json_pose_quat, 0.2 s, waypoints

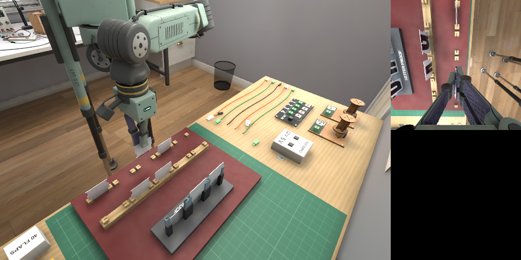R 657 -1 114, 1 0 -100, -94 -35 -1, 0. Base. Camera 1049 -68 487, -65 37 -66, 46 89 4
{"arm": {"position": [0.657, -0.001, 0.114], "rotation": [0.001, -0.820, 0.572, -0.003], "gripper": 0.000}, "base": [0.000, 0.000, 0.000]}

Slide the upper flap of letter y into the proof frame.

{"arm": {"position": [0.677, -0.002, 0.142], "rotation": [0.001, -0.820, 0.572, -0.002]}}
